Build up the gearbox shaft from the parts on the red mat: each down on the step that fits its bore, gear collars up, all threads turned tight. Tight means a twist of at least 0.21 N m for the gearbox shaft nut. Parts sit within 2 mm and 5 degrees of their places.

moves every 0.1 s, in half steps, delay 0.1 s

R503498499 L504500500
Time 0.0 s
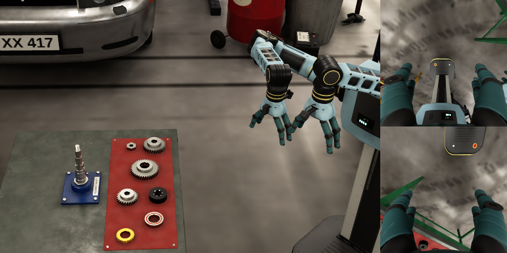C536 R578780634500600500569500428112t519434631i519566631m481566631r481434631e576738709 L600744579500600500431500572112t519566631i519434631m481434631r481566631e671716589

R503496499 L504496500
R503490499e498492499 L504490500e497494501
R503480502e500480500 L504480500e498482499
R503468502e500468500 L504468500e498468499
R504456500e500458500 L504458500e498460499
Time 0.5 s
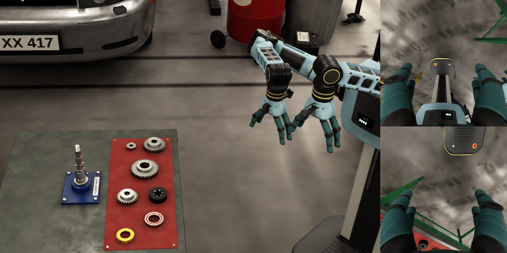C536 R578779634500600500569500428112t519434631i519566631m481566631r481434631e576737709 L600742579500600500431500572112t519566631i519434631m481434631r481566631e671715589

R503446499e499448497 L504448500e496454500
R503436499e499442497 L504438500e492452502
R503428499e502438497 L504430500e487456506
R503432499e501440498 L504434500e488454505
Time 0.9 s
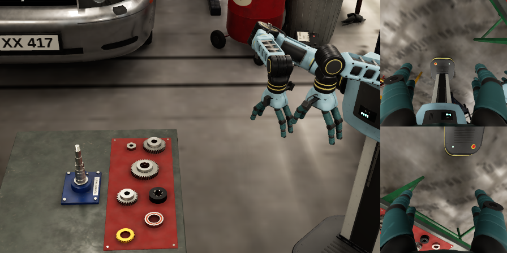C536 R578770634500600500569500428112t519434631i519566631m481566631r481434631e576729709 L600734579500600500431500572112t519566631i519434631m481434631r481566631e671707589

R502438501e501444498 L504440500e495452501
R503444502e498446499 L504444500e496450500
R504444500e498446499 L504444500e498448499
R504444500e499444497 L504444500e498446499
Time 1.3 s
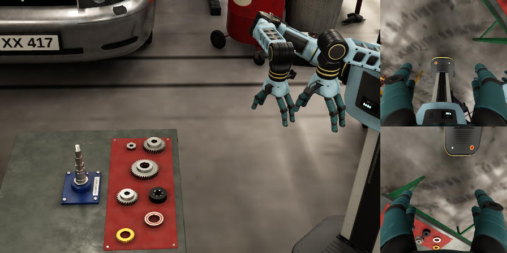C536 R578760634500600500569500428112t519434631i519566631m481566631r481434631e576719709 L600723579500600500431500572112t519566631i519434631m481434631r481566631e670698590

R503442499e499442497 L504444500e498446499
R503440499e501442498 L506442501e497446501
R503440499e501442498 L506442501e495450501
R503444499e501446498 L504444500e497450501
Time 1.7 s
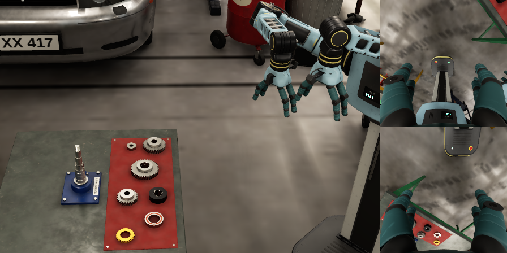C536 R578750634500600500569500428112t519434631i519566631m481566631r481434631e576710709 L600714579500600500431500572112t519566631i519434631m481434631r481566631e670688590

R504444500e499444497 L504444500e496450500
R504444500e499444497 L504444500e496448500
R504442500e501444498 L504444500e497448501
R503442499e501444498 L506444501e497448501
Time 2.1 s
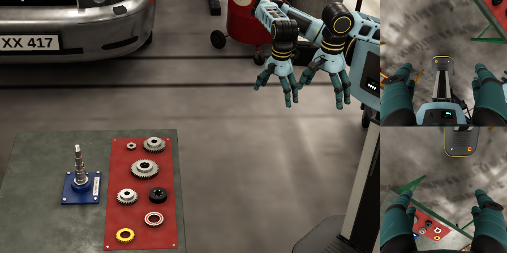C536 R578741634500600500569500428112t519434631i519566631m481566631r481434631e576700709 L600704579500600500431500572112t519566631i519434631m481434631r481566631e670679590

R502444501e499446497 L506444501e497450501
R502446501e498446499 L506446501e498450499
R504446500e498446499 L505446499e498450499
R504446500e499446497 L505448499e498448499
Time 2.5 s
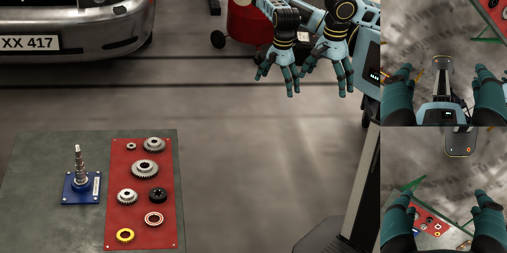C536 R578731634500600500569500428112t519434631i519566631m481566631r481434631e576691709 L600695579500600500431500572112t519566631i519434631m481434631r481566631e670670590

R504444500e499446497 L505446499e497450501
R503444499e499446497 L506446501e497450501
R503444499e499446497 L506446501e496450500
R504450500e498448499 L506452501e501446498
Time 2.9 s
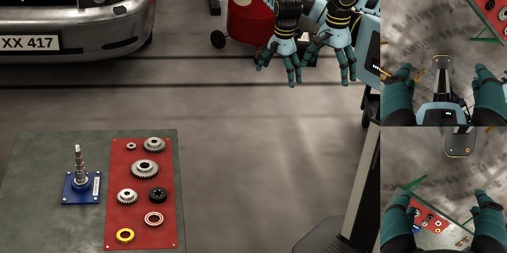C536 R578722634500600500569500428112t519434631i519566631m481566631r481434631e576682709 L600686579500600500431500572112t519566631i519434631m481434631r481566631e670661590

R504458500e498452499 L504460500e506442494
R504470500e498464499 L504470500e506456494
Re498480499
hold
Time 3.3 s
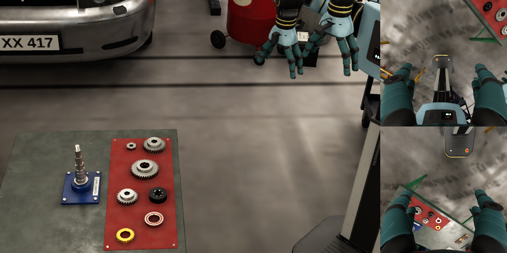C536 R578715634500600500569500428112t519434631i519566631m481566631r481434631e576674709 L600679579500600500431500572112t519566631i519434631m481434631r481566631e671651589

hold
hold
hold
R504496500 Le497508489
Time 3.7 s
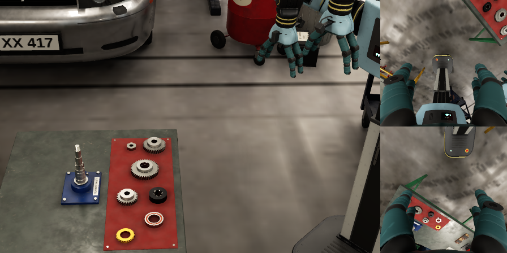C536 R578715634500600500569500428112t519434631i519566631m481566631r481434631e576673709 L600678579500600500431500572112t519566631i519434631m481434631r481566631e671650589

Le497512482
Le495516476
hold
hold
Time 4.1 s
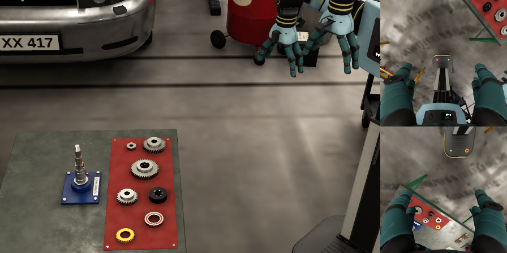C536 R578714634500600500569500428112t519434631i519566631m481566631r481434631e576673709 L600678579500600500431500572112t519566631i519434631m481434631r481566631e671651587

hold
L506498501
hold
hold
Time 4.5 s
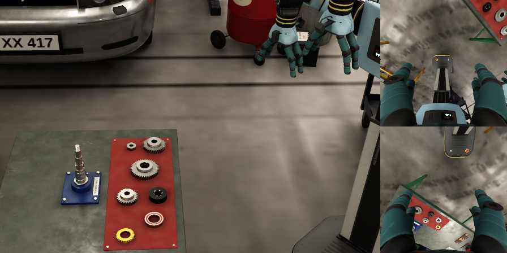C536 R578714634500600500569500428112t519434631i519566631m481566631r481434631e576673709 L600678579500600500431500572112t519566631i519434631m481434631r481566631e671652586

hold
hold
B502500499
B506501497
B511503494
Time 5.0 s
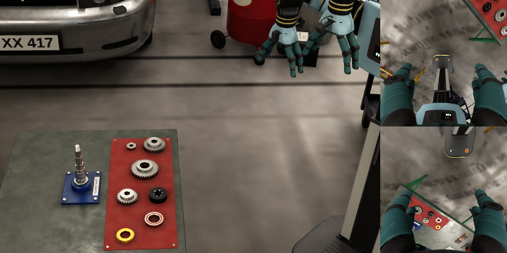C536 R578714634500600500569500428112t519434631i519566631m481566631r481434631e576673709 L600678579500600500431500572112t519566631i519434631m481434631r481566631e671652586

B516504491
B520504488
B524505485
B529507483
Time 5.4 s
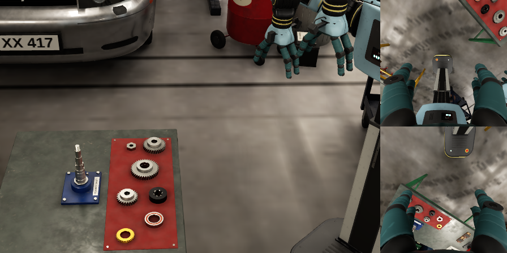C536 R574714631500600500567500426112t519434631i519566631m481566631r481434631e573673706 L594678576500600500433500574112t519566631i519434631m481434631r481566631e665652581

B533507481
B537508479
B540508477
B544509474
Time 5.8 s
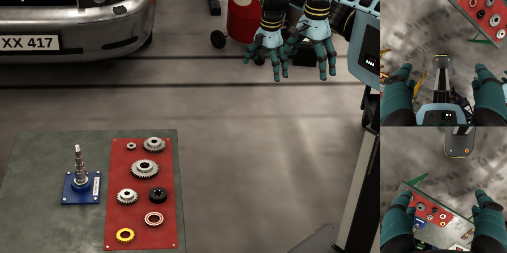C536 R565714627500600500563500422112t519434631i519566631m481566631r481434631e568673701 L582678570500600500437500578112t519566631i519434631m481434631r481566631e652652571

B547510473
B550511471
B552510470
B554511469
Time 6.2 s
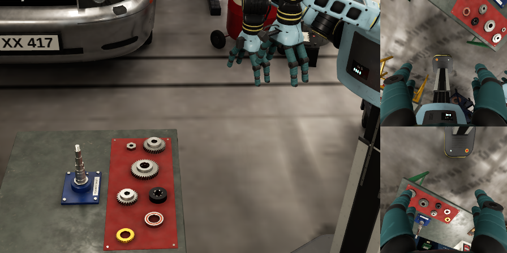C536 R550714620500600500557500418112t519434631i519566631m481566631r481434631e560673695 L563678562500600500443500582112t519566631i519434631m481434631r481566631e634652558

B555511468
B557511467
B558511466
B558512466
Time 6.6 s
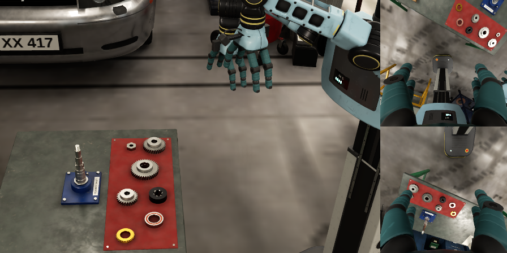C536 R533714614500600500548500413112t519434631i519566631m481566631r481434631e550673688 L540678556500600500451500587112t519566631i519434631m481434631r481566631e610652545

B558512466
B558512467
B557511467
B556511468
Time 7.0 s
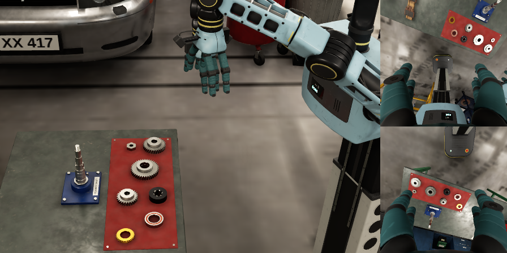C536 R514714610500600500539500408112t519434631i519566631m481566631r481434631e538673681 L515678551500600500461500592112t519566631i519434631m481434631r481566631e584652533

B555511468
B553511469
B550510471
B547510473
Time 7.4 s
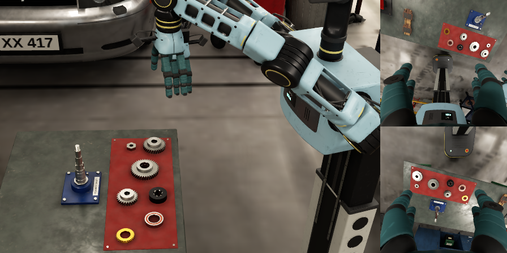C536 R496714608500600500530500405112t519434631i519566631m481566631r481434631e527673677 L491678549500600500469500595112t519566631i519434631m481434631r481566631e558652524

B545509474
B542509475
B538508478
B534508480
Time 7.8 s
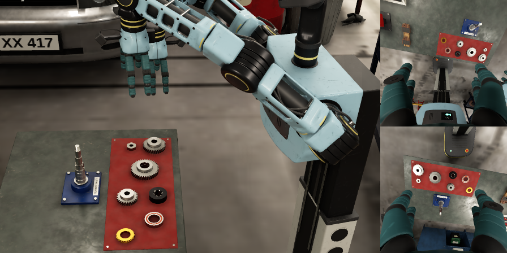C536 R481714607500600500523500403112t519434631i519566631m481566631r481434631e517673673 L471678549500600500477500597112t519566631i519434631m481434631r481566631e536651519

B530507482
B526506485
B522504488
B517503490
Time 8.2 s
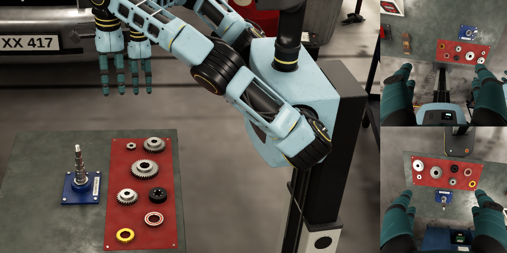C536 R470714607500600500518500402112t519434631i519566631m481566631r481434631e511673671 L458678550500600500482500598112t519566631i519434631m481434631r481566631e521651516

B512503492
B508502495
hold
hold
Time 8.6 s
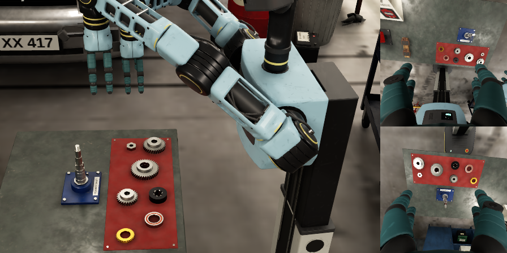C536 R466714608500600500515500401112t519434631i519566631m481566631r481434631e508673671 L452678551500600500485500599112t519566631i519434631m481434631r481566631e514651515

hold
hold
hold
hold
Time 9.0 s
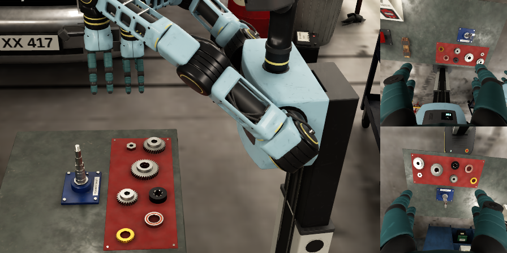C536 R466714608500600500515500401112t519434631i519566631m481566631r481434631e507673671 L452678551500600500485500599112t519566631i519434631m481434631r481566631e514652515

R502500497
R504504489497496498500
R508510474489492496500
R512520454482486492500
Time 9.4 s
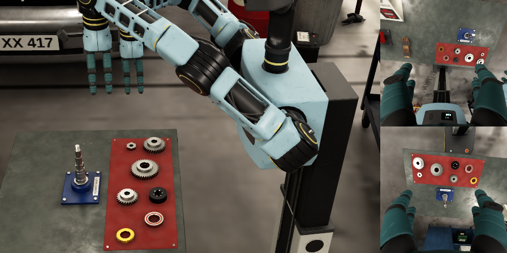C536 R466715607500600499516499401112t519434631i519566631m481566631r481434631e507673671 L452678551500600500485500599112t519566631i519434631m481434631r481566631e514652515

R517530434472480489500
R522536413461474484500e474534490
R529540392449470480500
R537538376438468479500
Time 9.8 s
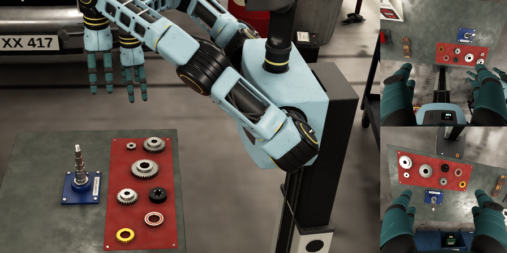C536 R468719598507599486525485404112t519434631i519566631m481566631r481434631e505675669 L452678551500600500485500599112t519566631i519434631m481434631r481566631e514652515

R542532363428470477500e469560487
R545522353417476476500e470574488
R543510349408484475500e473586487
R533494350401496476500e479594484
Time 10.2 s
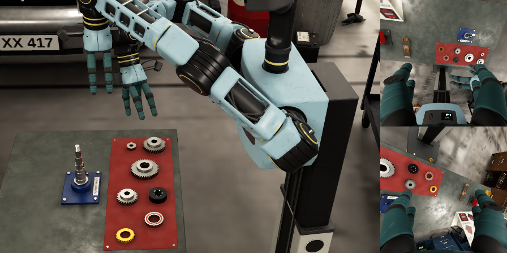C536 R475725575525585454536448423112t519434631i519566631m481566631r481434631e499684667 L452678551500600500485500599112t519566631i519434631m481434631r481566631e514652515

R515482361398510476500e487604486
R491474375399528475500e496610486
R462478398405546473500e510620490
R432492422415564472500
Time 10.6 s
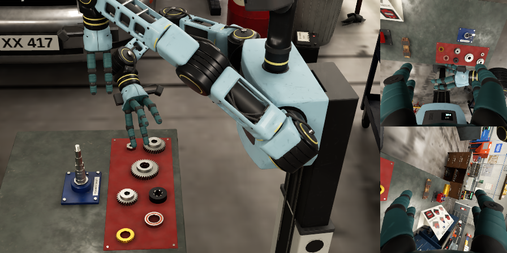C536 R478722551534544417526411463112t519434631i519566631m481566631r481434631e496700664 L452678551500600500485500599112t519566631i519434631m481434631r481566631e514651515

R404518454432580470500
R386552486448592466500
R385578512466598455500
R399590532476596438500
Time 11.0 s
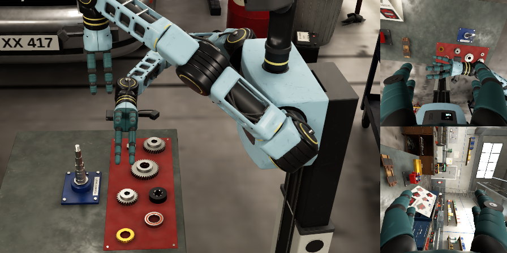C536 R463722540500501400502400499112t519434631i519566631m481566631r481434631e500720662 L452678551500600500485500599112t519566631i519434631m481434631r481566631e514651515

R428588542479586416500e585610484
R459592548480574401500e594604480
R492608551486558391500e603598476
R526622552490544388500e611586476
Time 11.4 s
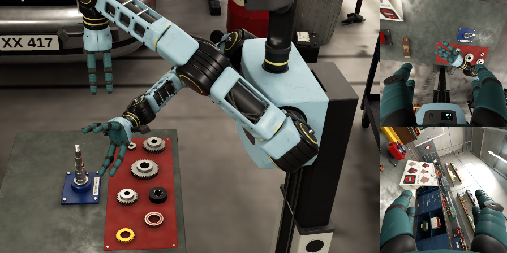C536 R447736546451499413465409521112t519434631i519566631m481566631r481434631e513738661 L452678551500600500485500599112t519566631i519434631m481434631r481566631e514652515

R555624550494530393500e615572476
R581618544496516399500e616558479
R598602538497504408500e610544480
R608582532496496419500e601530484
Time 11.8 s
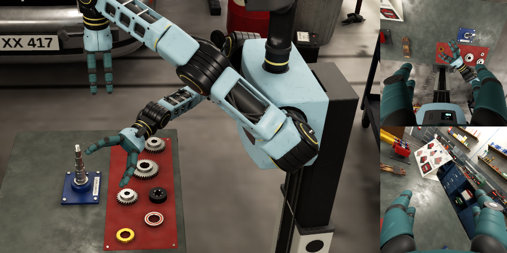C536 R453757555443529423424445536112t519434631i519566631m481566631r481434631e531750658 L452678551500600500485500599112t519566631i519434631m481434631r481566631e514652516

R609562528494490430500e590520487
R600542523493488443500e578512489
R587528517494488455500e563506490
R569516512494490467500e548502493
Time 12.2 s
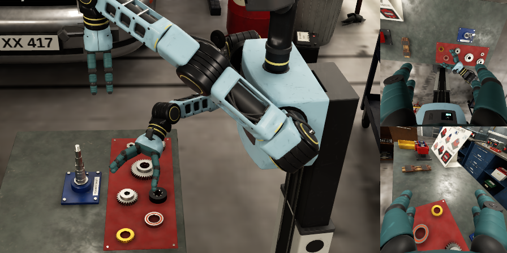C536 R471769560463547420407483534112t519434631i519566631m481566631r481434631e547754656 L452678551500600500485500599112t519566631i519434631m481434631r481566631e514652516

R549510507495492476500e532500493
R529504502e516500496
R513502501e506502497
hold
